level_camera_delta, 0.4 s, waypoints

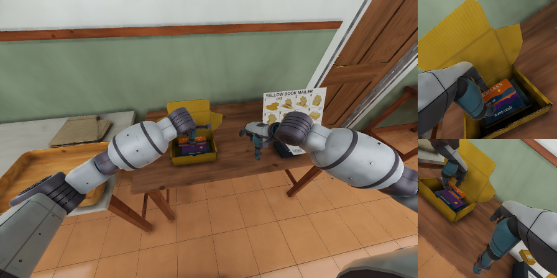R 192 507 433, -3 100 8, -39 -8 92, 85, tips 22 -14 152, 22 130 153, 9 54 93. L -93 558 514, 1 100 -1, 15 -1 -99, 25, tips 22 -28 153, 22 -90 155, 9 -56 79. Base. Head -9 47. Camera 1461, 0 73 68, 100 0 0

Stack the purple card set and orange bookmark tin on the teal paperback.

R500500500t500501500i500500501m500501500 L502508508500499500485t501483497i502517497m500500500 B500500500
